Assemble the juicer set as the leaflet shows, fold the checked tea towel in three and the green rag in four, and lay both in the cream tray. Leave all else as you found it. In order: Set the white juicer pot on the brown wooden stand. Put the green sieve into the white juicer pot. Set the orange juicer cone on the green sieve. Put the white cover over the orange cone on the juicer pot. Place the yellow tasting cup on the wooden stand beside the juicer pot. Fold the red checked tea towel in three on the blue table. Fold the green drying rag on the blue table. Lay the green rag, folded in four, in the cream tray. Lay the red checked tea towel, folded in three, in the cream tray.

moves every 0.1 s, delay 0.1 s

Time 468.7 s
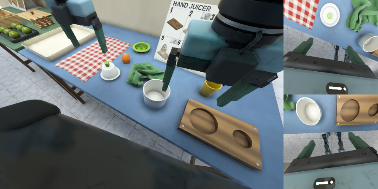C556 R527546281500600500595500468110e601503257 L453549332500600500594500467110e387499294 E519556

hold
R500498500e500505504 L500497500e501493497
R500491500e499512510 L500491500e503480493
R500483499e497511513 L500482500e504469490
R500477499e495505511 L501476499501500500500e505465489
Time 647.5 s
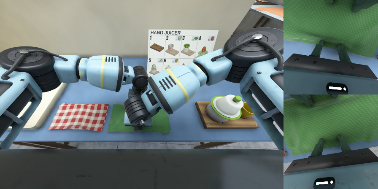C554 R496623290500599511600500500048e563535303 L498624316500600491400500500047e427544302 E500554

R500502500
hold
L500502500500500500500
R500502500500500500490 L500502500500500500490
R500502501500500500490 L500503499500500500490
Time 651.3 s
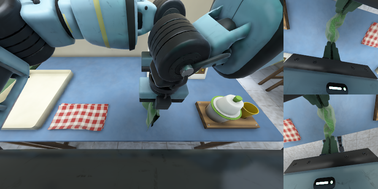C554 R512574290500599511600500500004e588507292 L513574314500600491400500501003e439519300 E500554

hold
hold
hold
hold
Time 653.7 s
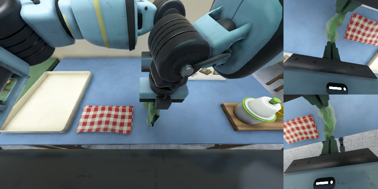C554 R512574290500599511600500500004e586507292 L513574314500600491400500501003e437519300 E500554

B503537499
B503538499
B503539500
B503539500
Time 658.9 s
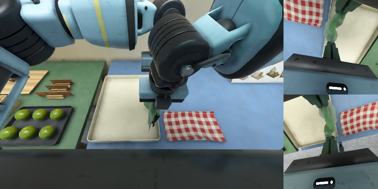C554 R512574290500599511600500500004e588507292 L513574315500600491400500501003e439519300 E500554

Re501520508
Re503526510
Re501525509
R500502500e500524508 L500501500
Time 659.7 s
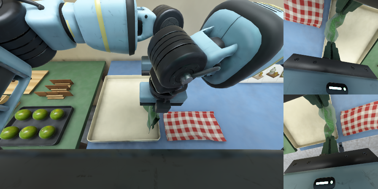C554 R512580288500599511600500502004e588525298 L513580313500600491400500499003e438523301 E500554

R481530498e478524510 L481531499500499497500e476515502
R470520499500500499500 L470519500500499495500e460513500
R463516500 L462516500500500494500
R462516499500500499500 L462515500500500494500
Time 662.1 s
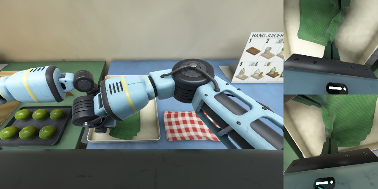C554 R462618287506599510600493502015e533549297 L464619311538592492407538498014e379548278 E500554

L500500500500500500527
hold
hold
hold
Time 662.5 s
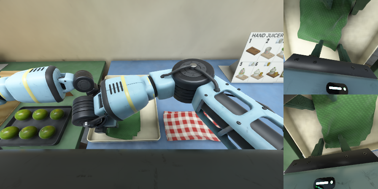C554 R462618287506599510600493502048e533549297 L464619311538592492407538498048e379548278 E500554

hold
R500499500
R500490499
R500480498
R505471499500500502500
R512466501500501504500 L500499500
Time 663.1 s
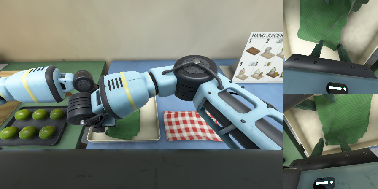C554 R463611286505599510600495502048e535545299 L464619311538592492407538498048e379548278 E500554

R522470503500505505500 L498490500
R530479504500509504500 L495480501500500501500
R535489505500514502500 L495478501500500506500
R537496505499517501500 L499480500500500511500
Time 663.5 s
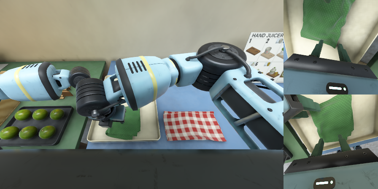C554 R475601288501599510599501489048e550540302 L462613312534594492406534498048e378545278 E500554

R538500505499518501500 L503480500500500515500
R539501505499518501500 L505480500499500518500e526475522
R540501504499518500500 L508482499499500518500
R540501504499518500500 L511485498500498517500
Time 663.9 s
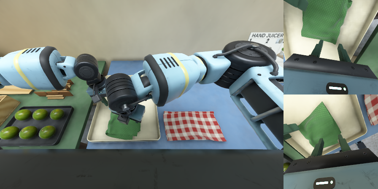C554 R492601290502600509593502462048e567540304 L464604311510599492401510498048e388535287 E500554

R539501505499518501500 L514489498500492511500
R539500505499518501500e539498493 L518493498500485504500
R538500505499518500500e540497492 L521496498500482501500
R539500505499518500500e540499489 L523499498501482501500
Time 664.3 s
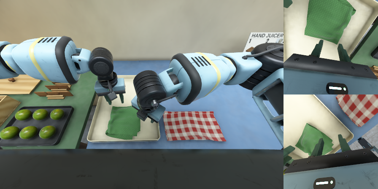C554 R509601293502600507578502438048e585540301 L471601311501600492402500478048e398531292 E500554

R539501504499517501500e541501486 L524500498501482501500
R539501505499517501500 L524500498501482500500
R539502505498518500500 L524501498501481500500
R539500505499518500500 L524501498501481501500
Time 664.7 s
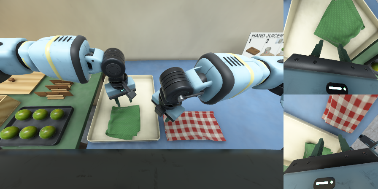C554 R526602295502600504559502419048e603541294 L482601310502600494412499452048e407531296 E500554

R539500504499518501500 L525500498500482501500e524496508
R539501504499518501500e537499474 L525500498500482500500e523495506
R539500505499518500500 L524500498501482500500
R539500505499518500500 L523500498501482501500
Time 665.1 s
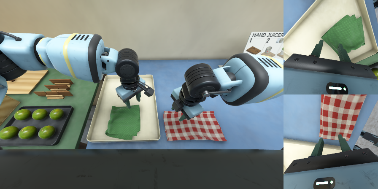C554 R544601297502600502534501406048e619540283 L493601309502600496429499430048e417529299 E500554

R539503504499518501500 L523502497501481501500
R539502504500518501500 L525500498501481501500
R539504504499517500500 L525500498501482500500
R539506505499515500500 L524501497501482500500
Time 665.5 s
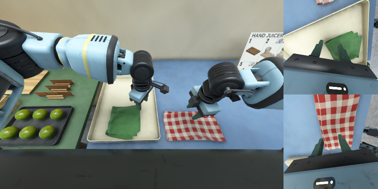C554 R561603300501600500508500400048e631542268 L503601308502600498452499412048e427529301 E500554

R543510506500509500500 L523502498501482501500e524496501
R549513506500503500500 L523502498501482501500
R550516505 L523503498501481501500
R547518505 L522505497500481501500
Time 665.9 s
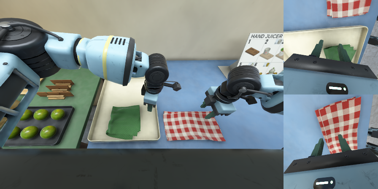C554 R581609303500600500500500400048e640544253 L513603308500600500478500402048e438530302 E500554

R538514505 L524505498501483500500
R526510504 L527508498501486500500
R513506502 L535514497500491500500e538508496
R505502501 L542520496500497500500
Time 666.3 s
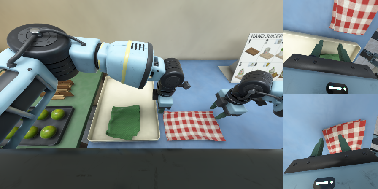C554 R593614304500600500500500400048e643545246 L526607306500600500500500400048e452532301 E500554

L536519496
L525514497
L512508499
L504503500
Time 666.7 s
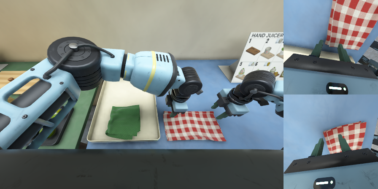C554 R594613304500600500500500400048e643545246 L538613305500600500500500400048e464537298 E500554

hold
hold
R499510501 L499510499
R498520502e497501508 L497520500
R498521502 L497522500
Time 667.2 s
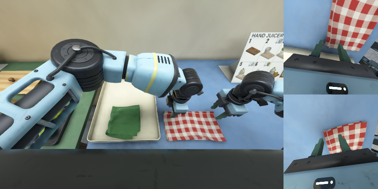C554 R593616305500600500500500400048e642545248 L538616305500600500499500400048e464540299 E500554

R499517502 L498518501
R500514500 L499516499
R500511500 L500512500
L500507500
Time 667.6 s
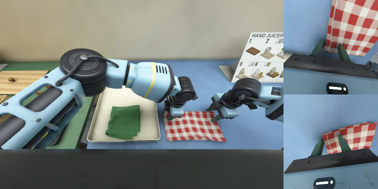C554 R593623305500600500500500400048e642546249 L537624305500600500499500400048e464544298 E500554

R500504499
hold
hold
R499504500500500501460 L500504500500500500460
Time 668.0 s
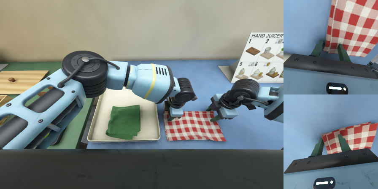C554 R593623305501600500500500400048e642546249 L537624305500600500499500400048e464544299 E500554

R499504500500500501460 L501504500500500500460
R499504501501500500490 L502504501501500500460
R499505501501500500490 L502504503501500500490
R499505500500500500491 L501504503501500500491
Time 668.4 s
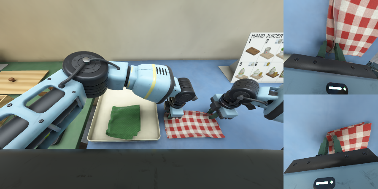C554 R592623306500600500500500400019e642547250 L538624305500600499499499400012e465545299 E500554

R499505500500500501492 L500505501501499500494
R499505500500500501494 L501505501501499500495
R498503499500500500495 L501504501
R499498499 L501498501e501495500
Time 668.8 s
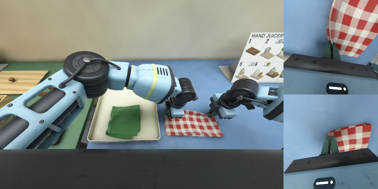C554 R592623306500600500500500400005e642547250 L538624305500600500500500400004e466545298 E500554

R500492500 L501492501e500490500
R500492500 L500492500e499493500
R500496500500500501490
hold
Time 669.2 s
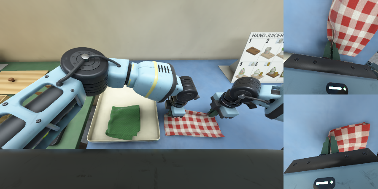C554 R591621305500600500500500400005e642546249 L538622305500600500500500400004e465542298 E500554

R500500500
hold
hold
R499488501 L499488501
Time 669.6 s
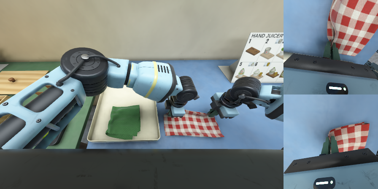C554 R591621305500600500500500400005e642546249 L538622305500600500500500400004e465542298 E500554

R498476502 L498475503
R497464504 L497464504500501500500
R495457505 L495457505
R492454508500501499500 L492454508e488472501
